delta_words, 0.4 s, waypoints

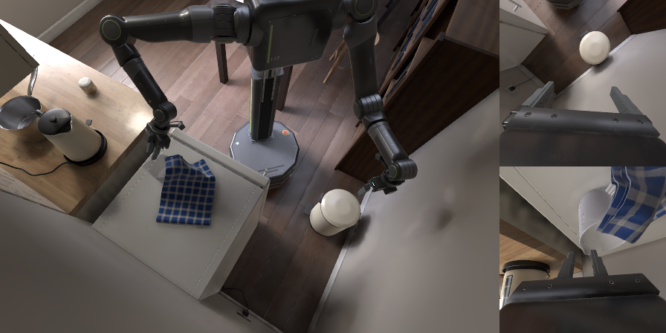R -387 956 473, -43 81 -40, 61 -7 -79, 30. L 520 996 336, 0 100 0, 97 0 25, 110. Camera 1103, 1 92 40, 100 -1 0

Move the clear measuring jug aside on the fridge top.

R down 44 away 1 L left 1 tipaway 0
